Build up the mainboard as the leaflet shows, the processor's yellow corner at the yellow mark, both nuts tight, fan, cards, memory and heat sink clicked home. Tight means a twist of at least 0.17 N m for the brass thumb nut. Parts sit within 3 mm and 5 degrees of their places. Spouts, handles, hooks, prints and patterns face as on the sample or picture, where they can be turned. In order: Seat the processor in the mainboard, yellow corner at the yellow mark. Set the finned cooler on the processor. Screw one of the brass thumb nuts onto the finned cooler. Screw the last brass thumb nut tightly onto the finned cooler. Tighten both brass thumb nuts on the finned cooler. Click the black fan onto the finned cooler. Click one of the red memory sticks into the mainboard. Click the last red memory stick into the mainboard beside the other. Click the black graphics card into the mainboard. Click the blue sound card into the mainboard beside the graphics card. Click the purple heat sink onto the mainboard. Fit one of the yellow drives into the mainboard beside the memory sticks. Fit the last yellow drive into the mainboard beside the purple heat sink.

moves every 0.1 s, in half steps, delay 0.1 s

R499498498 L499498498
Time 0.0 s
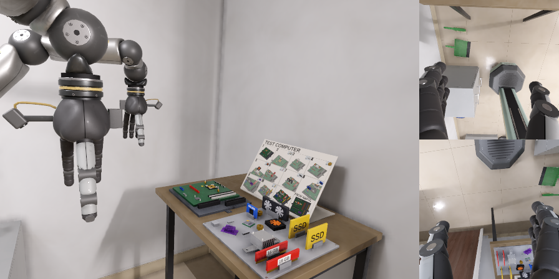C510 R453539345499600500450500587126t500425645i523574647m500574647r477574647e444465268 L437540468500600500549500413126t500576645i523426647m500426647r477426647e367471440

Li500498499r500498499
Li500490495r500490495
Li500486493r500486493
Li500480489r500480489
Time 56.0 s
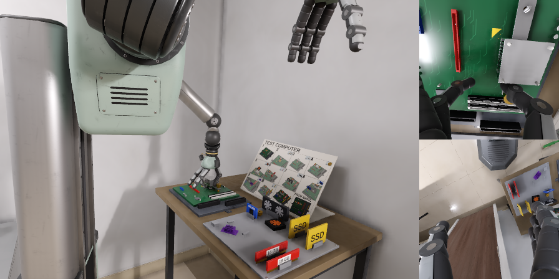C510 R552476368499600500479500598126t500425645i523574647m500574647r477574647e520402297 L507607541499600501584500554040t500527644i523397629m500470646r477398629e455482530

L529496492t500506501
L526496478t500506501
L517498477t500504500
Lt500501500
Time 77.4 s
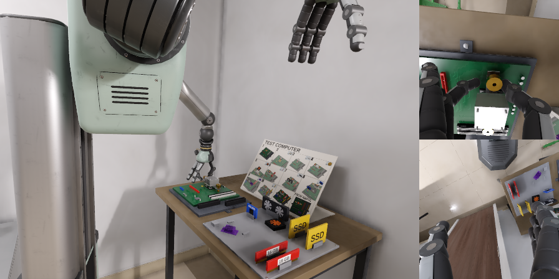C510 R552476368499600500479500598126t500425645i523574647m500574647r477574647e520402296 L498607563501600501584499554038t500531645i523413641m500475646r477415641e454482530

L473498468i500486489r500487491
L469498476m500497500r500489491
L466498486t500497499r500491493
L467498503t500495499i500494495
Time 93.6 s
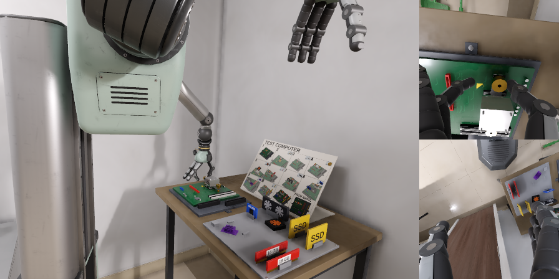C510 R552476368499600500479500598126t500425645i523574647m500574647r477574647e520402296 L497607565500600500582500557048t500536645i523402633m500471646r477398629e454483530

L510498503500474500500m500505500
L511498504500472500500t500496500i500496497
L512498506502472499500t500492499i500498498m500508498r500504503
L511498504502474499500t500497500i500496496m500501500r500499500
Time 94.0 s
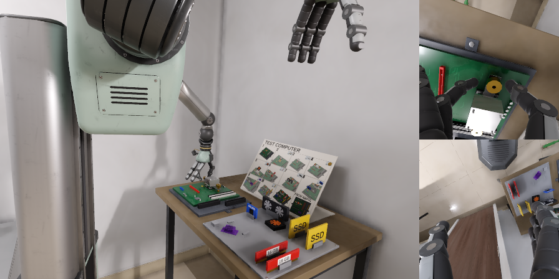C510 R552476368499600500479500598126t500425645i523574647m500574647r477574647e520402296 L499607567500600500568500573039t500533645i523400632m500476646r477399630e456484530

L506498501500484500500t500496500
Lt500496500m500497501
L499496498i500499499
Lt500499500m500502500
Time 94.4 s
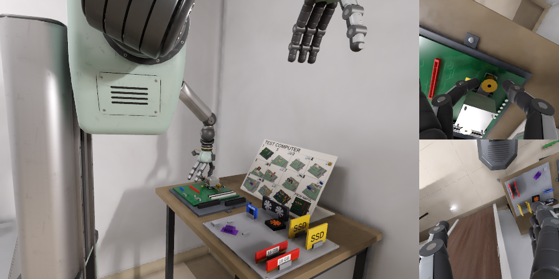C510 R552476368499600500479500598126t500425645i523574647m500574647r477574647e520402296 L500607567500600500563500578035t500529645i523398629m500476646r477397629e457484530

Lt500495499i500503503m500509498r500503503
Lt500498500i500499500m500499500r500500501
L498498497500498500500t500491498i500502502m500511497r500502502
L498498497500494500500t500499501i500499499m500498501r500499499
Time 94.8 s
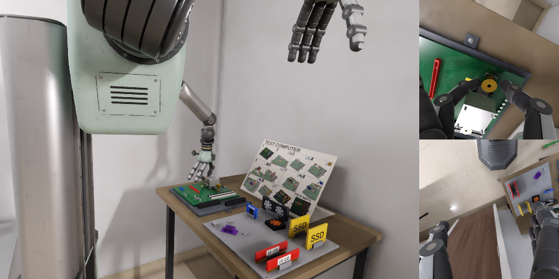C510 R552476368499600500479500598126t500425645i523574647m500574647r477574647e520402296 L500607567500600500563500578027t500525644i523398630m500480646r477398630e457484530

L499498496500494500500t500497501m500498501
Lt500495501
L499498498
Lt500495500
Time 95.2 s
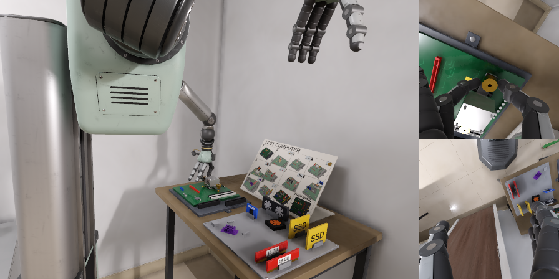C510 R552476368499600500479500598126t500425645i523574647m500574647r477574647e520402296 L500607567500600500561500580025t500521645i523400632m500479646r477399630e457484530

Lt500491497i500499499m500515495r500500499
L498498497502502499500t500479490i500501501m500534484r500503502
L498496497502510499500t500468481i500504504m500546470r500505504
L498496497500522500500i500506505r500506504
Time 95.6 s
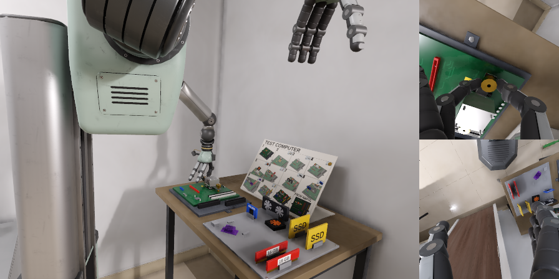C510 R552476368499600500479500598126t500425645i523574647m500574647r477574647e520402296 L500607567501600500563499578018t500519644i523402633m500483645r477404635e457484530

L496496498500532500500t500467481i500507505m500544470r500504503
L496496498501538502500t500468482i500506505r500503502
L491496502503538500500t500470483i500505504
L491496505503538500500i500506504e508492501
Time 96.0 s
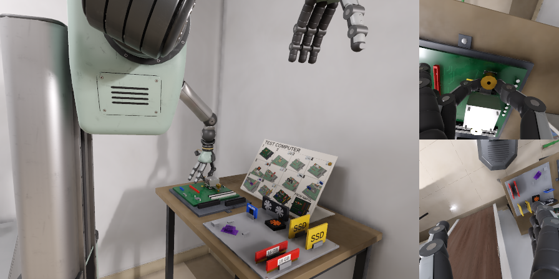C510 R552476367499600500479500598126t500425645i523574647m500574647r477574647e520402296 L501607566501600500581500559013t500516643i523409639m500484645r477412641e458484530

L489496506501538502500i500503502m500543471r500499499e510494500
L491496507501538502500
L491496507502538499500
L492496509502538499500
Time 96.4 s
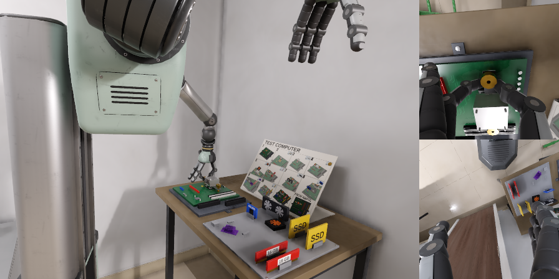C510 R552476367499600500479500598126t500425645i523574647m500574647r477574647e520402296 L501607566501600499594500534013t500515643i523414642m500485645r477416643e459483530

L492496509503538500500
L493496511503538500500
L493496511503530500500
hold
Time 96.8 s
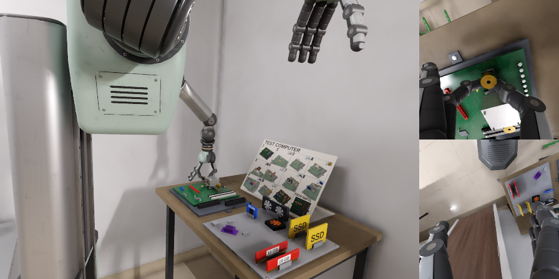C510 R552476367499600500479500598126t500425645i523574647m500574647r477574647e520402296 L500607565500600499600500508013t500516643i523414642m500485645r477416643e459483530

hold
L494496512502502499500
hold
hold
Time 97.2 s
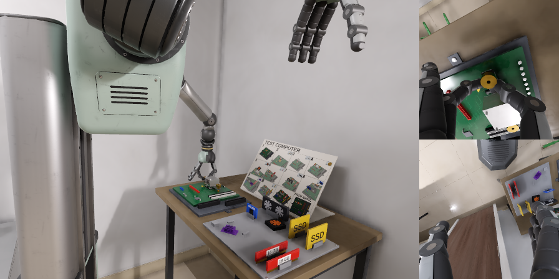C510 R552476367499600500479500598126t500425645i523574647m500574647r477574647e520402297 L500607565500600499600500507013t500516643i523414642m500485645r477416643e459483530

L499498498500500500500
hold
hold
Lt500478487i500497498m500530478
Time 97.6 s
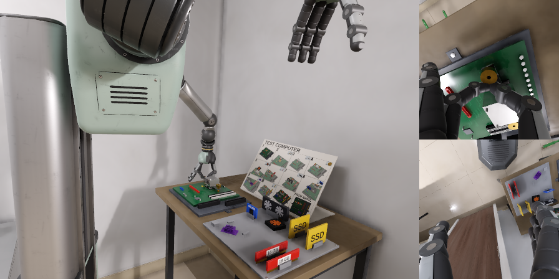C510 R552476367499600500479500598126t500425645i523574647m500574647r477574647e520402297 L501608563500600498600500506000t500507640i523414642m500499639r477416643e459483530

L496496518m500530479
Lt500479488i500496497m500529480r500497498
Lt500490494i500496497m500517489r500493495
Lt500508502i500489492m500493502r500486490
Lt500521504i500482486m500477506r500480485
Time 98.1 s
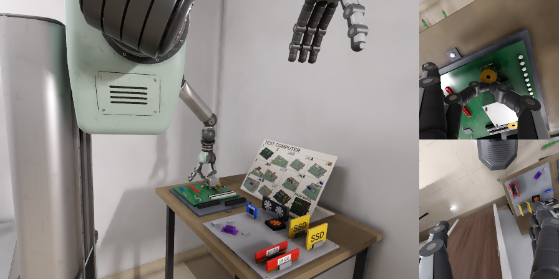C510 R552476367499600500479500598126t500425645i523574647m500574647r477574647e520402297 L501607563500600498600500506000t500507640i523413641m500498641r477414642e459483530

Lt500524505m500472507
Lt500525504i500489491m500470506r500489491
Lt500520503i500496496m500480503
L499498498t500505500i500498498m500496500r500499499
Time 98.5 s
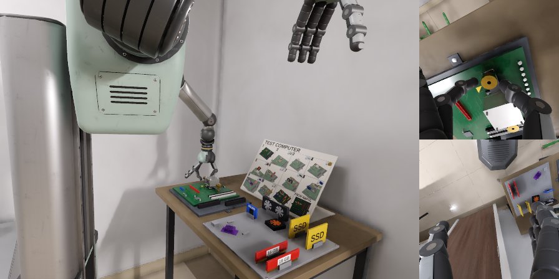C510 R552476368499600500479500598126t500425645i523574647m500574647r477574647e520402297 L500608566500600499600500507044t500531645i523398630m500469648r477397629e459483530

Lt500498500m500504500
Lt500494499m500507499
Lt500495500
Lm500503499
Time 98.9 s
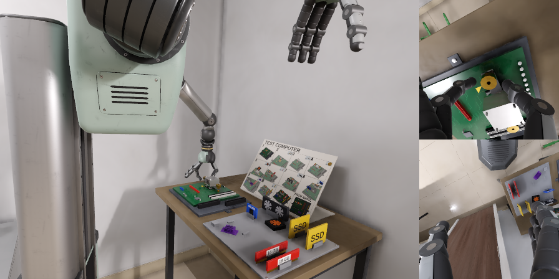C510 R552476367499600500479500598126t500425645i523574647m500574647r477574647e520402296 L500607565500600499600500506038t500529645i523398629m500473647r477397629e458483530

hold
Lt500498500m500502500
L499494498t500499500m500501500
L497482502503500500500
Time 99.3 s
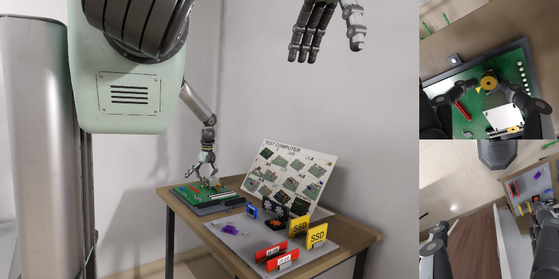C510 R552476368499600500479500598126t500425645i523574647m500574647r477574647e520402296 L500607566500600499600500506034t500527645i523398629m500475647r477397629e459483530

L495466506
L499448498502496499500
L505440486500488500500
L515446473500476500500
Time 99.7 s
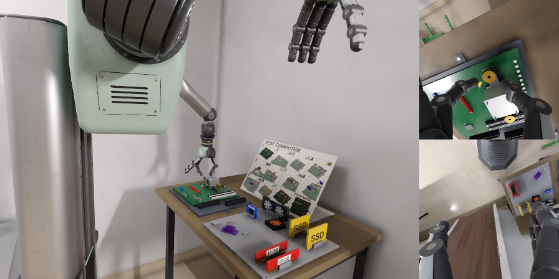C510 R552476368499600500479500598126t500425645i523574647m500574647r477574647e520402296 L500597566500600500599500511034t500527645i523397629m500475647r477397629e453479530

L523462462500468500500
L527476456500464500500
L524490456500462500500
L524498456500462500500
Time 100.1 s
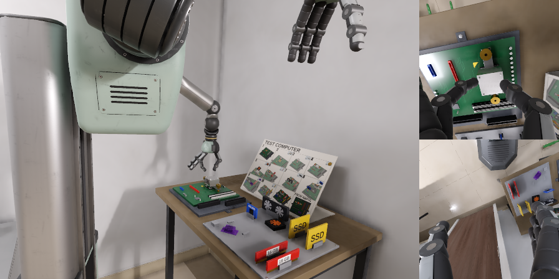C510 R552476368499600500479500598126t500425645i523574647m500574647r477574647e520402296 L506592557500600501593499536034t500527645i523397629m500475647r477397629e451478530

L522502457498464501500
L524504456500464500500
L526508455499462498500
L524516456499462498500
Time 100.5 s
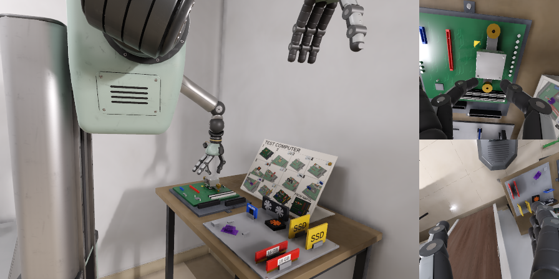C510 R552476368499600500479500598126t500425645i523574647m500574647r477574647e520402296 L512594548500600500579500561034t500527645i523397629m500475647r477397629e454479530

L522526457500464500500
L519542465500472500500
L512550476500480500500
L504542489
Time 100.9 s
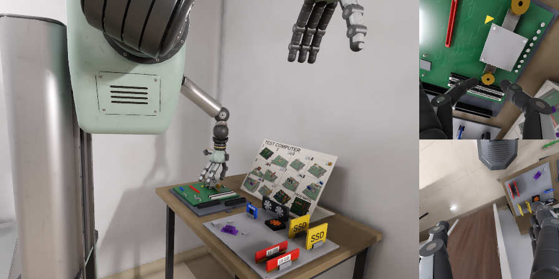C510 R552476368499600500479500598126t500425645i523574647m500574647r477574647e520402296 L516602541500600500564500577034t500527645i523397629m500475647r477397629e460482530

L499530496
L498516497
hold
L499496498
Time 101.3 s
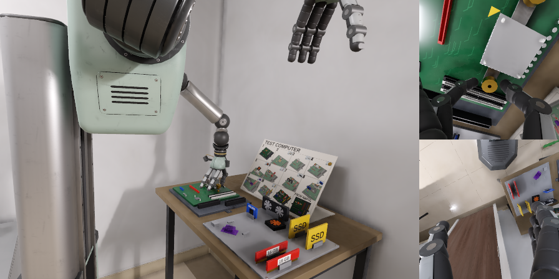C510 R552476368499600500479500598126t500425645i523574647m500574647r477574647e520402296 L516607541500600500564500577034t500527645i523397629m500475647r477397629e462484529

Le507492499
hold
hold
hold
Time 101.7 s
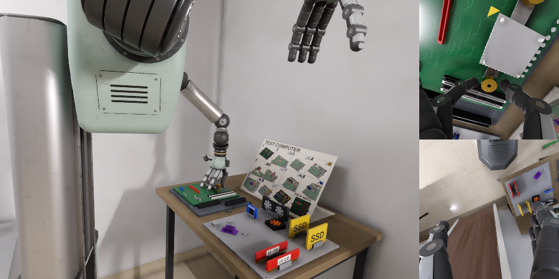C510 R552476368499600500479500598126t500425645i523574647m500574647r477574647e520402296 L516607541500600500564500577034t500527645i523397629m500475647r477397629e463483529

hold
hold
L498496497
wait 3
L499498498500504500500t500496500m500504500
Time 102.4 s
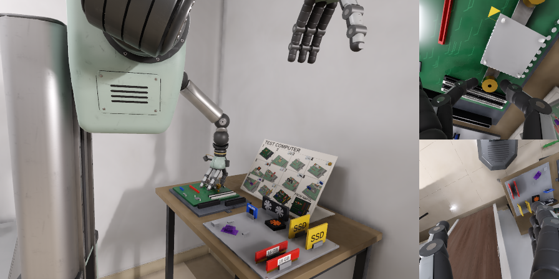C510 R552476368499600500479500598126t500425645i523574647m500574647r477574647e520402296 L516607541500600500564500577034t500527645i523397629m500475647r477397629e463483529

L499498498500508500500t500493500m500507500
L499498498500508500500t500490500m500510500
Lt500496499m500506498r500501501
Lt500486495i500504504m500521491r500503503
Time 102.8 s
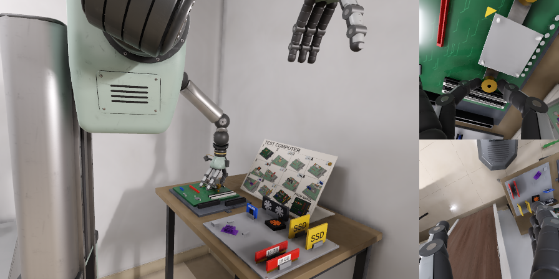C510 R552476368499600500479500598126t500425645i523574647m500574647r477574647e520402296 L516607541500600500567500574021t500520645i523397629m500482647r477397629e463483529

Lt500475488i500506505m500537479r500505505
L498496497t500467482i500506505m500545469r500507506
L498496497502504499500i500506505r500507506
L498496497502518499500t500467482i500506505m500544470r500506505
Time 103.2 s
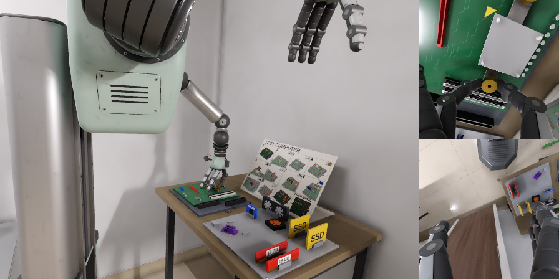C510 R552476368499600500479500598126t500425645i523574647m500574647r477574647e520402296 L516607541500600500568500573017t500518644i523403634m500484645r477404635e463483529

L498494497500530500500t500468482i500507505r500506505
L498496497500536500500i500506504
L498496497500540500500
L498494497500540500500i500505503r500503502
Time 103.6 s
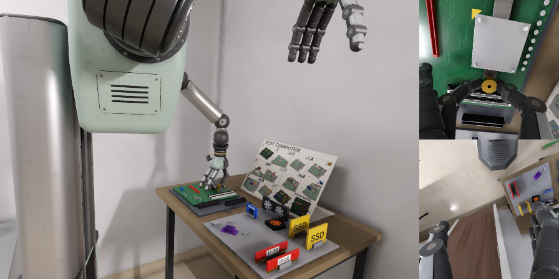C510 R552476368499600500479500598126t500425645i523574647m500574647r477574647e520402296 L516607541500600500585500553016t500518644i523411640m500484645r477410639e463483529

L498496497500542500500
L498496497502542499500i500505503r500503502
L498494497502540499500
L498496497500540500500
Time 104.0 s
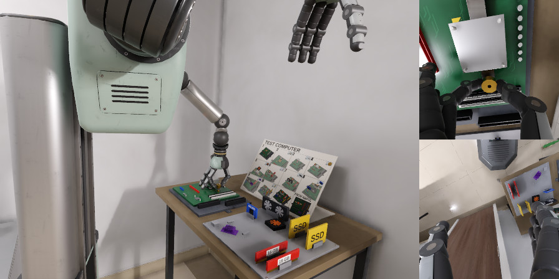C510 R552476368499600500479500598126t500425645i523574647m500574647r477574647e520402296 L516607541500600500597499525016t500518644i523415642m500485645r477413641e463483529

L498496497501538502500
L498496497501526502500
L498496497500510500500
hold
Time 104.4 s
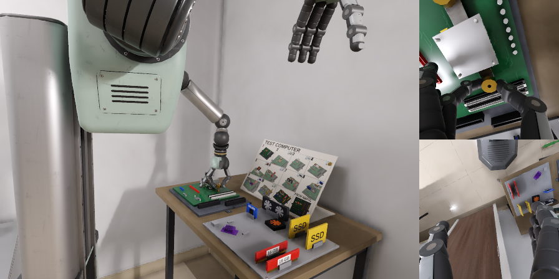C510 R552476368499600500479500598126t500425645i523574647m500574647r477574647e520402296 L516607541500600500600500507016t500518644i523416643m500484645r477413641e464483529

hold
Lt500483493m500525488
L498496497502502499500t500499500m500501500
Lt500501500m500499500
L499496498500496500500
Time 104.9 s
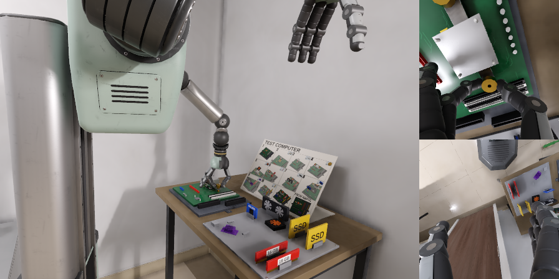C510 R552476368499600500479500598126t500425645i523574647m500574647r477574647e520402296 L516607541500600501600500507020t500520645i523416643m500483646r477413641e463483529

L499496498500464500500t500500499
L499498498500432500500t500500499m500500499
L499498498500418500500t500503500m500497500
L498498497500416500500t500504500m500497500
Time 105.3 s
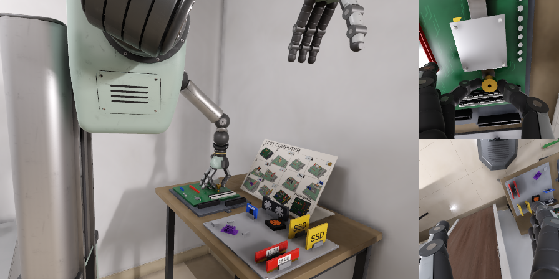C510 R552476368499600500479500598126t500425645i523574647m500574647r477574647e520402296 L516607541500600500588500547023t500522644i523416643m500481646r477413641e463483529

L498496497500416500500m500497500
L499496498502424499500t500501500i500498499r500498499e503498500
L500498500502452499500t500501500i500490493m500498500r500492494
L502498499499482498500i500489493r500489492
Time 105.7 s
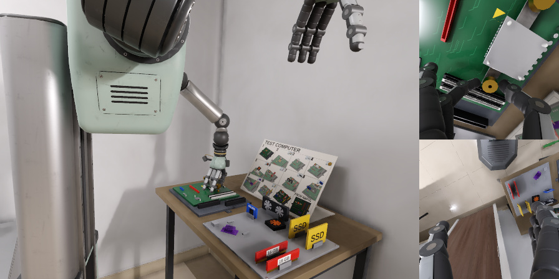C510 R552476368499600500479500598126t500425645i523574647m500574647r477574647e520402296 L516607541500600501553499585029t500524644i523413641m500478646r477410640e463483529

Li500489492m500498501
Li500490492
L498496497500502500500i500493494m500499500r500492493
L498496497500510500500i500495496r500496496
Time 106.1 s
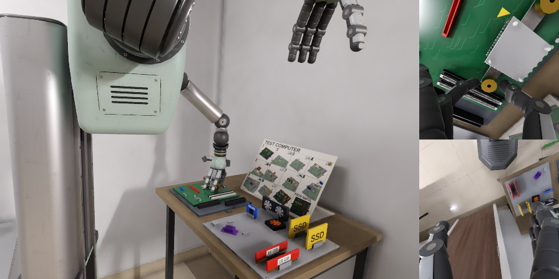C510 R552476368499600500479500598126t500425645i523574647m500574647r477574647e520402296 L516607541500600500552500585031t500525644i523403634m500476646r477402633e463484529

L498498497500518500500t500499500i500494495m500501500r500496496
L498498497500520500500t500496501m500505501
L499498498502518499500t500492501m500508501
L499496498502512499500t500495500m500504500
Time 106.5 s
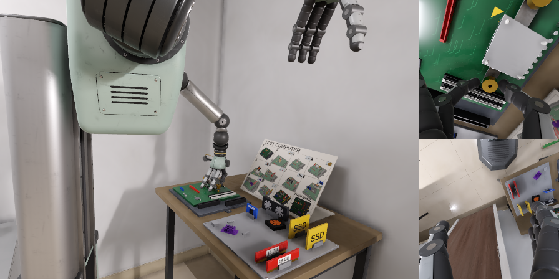C510 R552476368499600500479500598126t500425645i523574647m500574647r477574647e520402296 L516607541501600500563500578024t500522645i523398629m500480647r477402633e462483529

Lt500490497i500501501m500514495r500497497
L498498497500502500500t500479491i500504503m500530485r500499499
Lt500469483i500507506m500544471r500502502
Lt500467481i500507505m500545468r500504503
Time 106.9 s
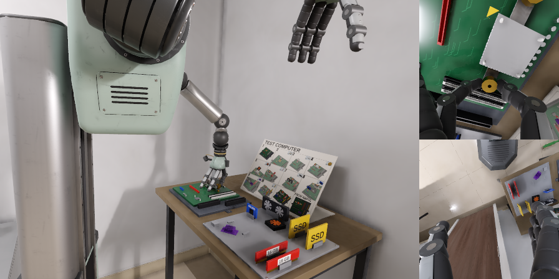C510 R552476368499600500479500598126t500425645i523574647m500574647r477574647e520402296 L516607541501600500565500576016t500519644i523401632m500484646r477404635e462483529

L499496498500504500500t500467481i500506505r500505504
L499496498500518500500i500506505r500505503
L498496497501532502500i500507504r500505503
L498496497501540502500i500505504r500504503
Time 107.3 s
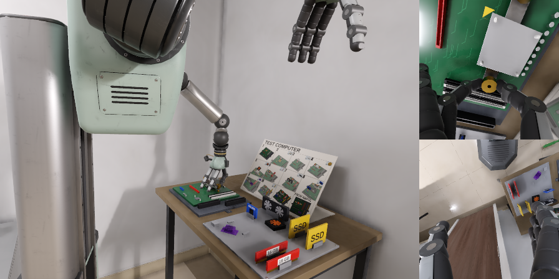C510 R552476368499600500479500598126t500425645i523574647m500574647r477574647e520402296 L516607541500600500574500567016t500518644i523409638m500484646r477410639e463483529

L498496497500540500500i500505503r500506504
L498496497502532499500i500506504r500505503
L498496497502520499500i500504502r500501500
L498496497500516500500r500500499
